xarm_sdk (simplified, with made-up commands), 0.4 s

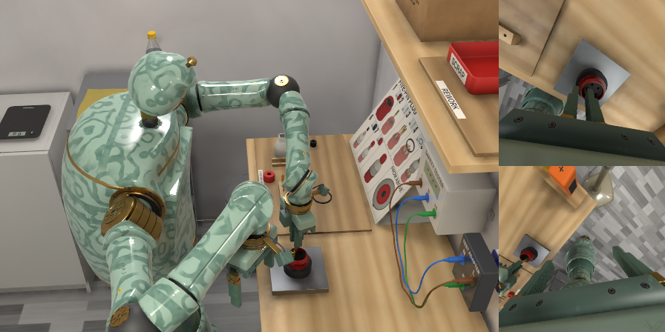R 334 -334 312, 0 0 -100, -50 -87 0, 110. L 428 -18 103, -1 0 -100, 44 -90 -1, 14. Base. Camera 386 -1090 1216, -6 78 -63, 100 6 -2
right.set_servo_cartesian([333.8, -333.9, 311.8, -179.9, 0.1, -30.1])
right.set_gripper_position(850)
left.set_servo_cartesian([428.3, -18.5, 103.2, -179.6, 0.6, 26.2])
left.set_gripper_position(108)
base.move(0.0, 0.0, 0.0)

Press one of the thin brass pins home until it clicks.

right.set_servo_cartesian([333.6, -333.8, 311.8, -179.9, 0.1, -30.1])
left.set_servo_cartesian([427.9, -17.9, 86.6, -179.8, 0.5, 26.0])
base.move(-0.1, 0.0, 0.0)
